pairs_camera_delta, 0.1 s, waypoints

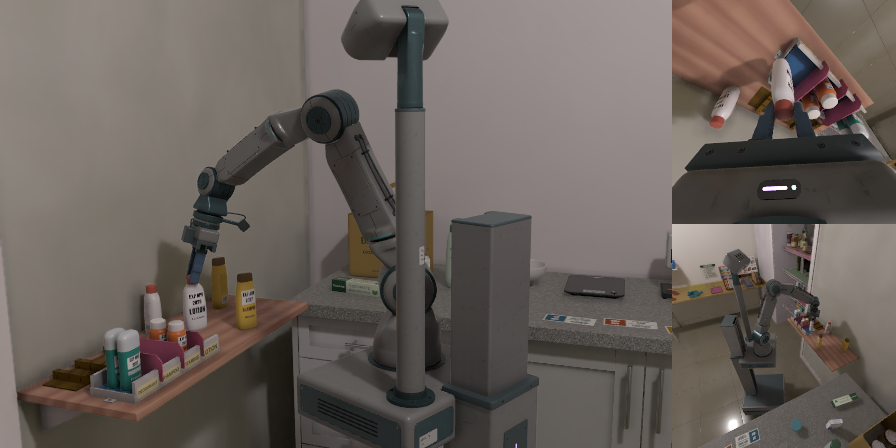R -333 123 1636, -26 97 6, 38 15 -91, 27. Base. Camera 1501, -2 -98 -17

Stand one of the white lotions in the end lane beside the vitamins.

position x=+2 y=+1 z=-8 rotation rx=-0.2 ry=-8.9 rz=-1.6 grip=-8
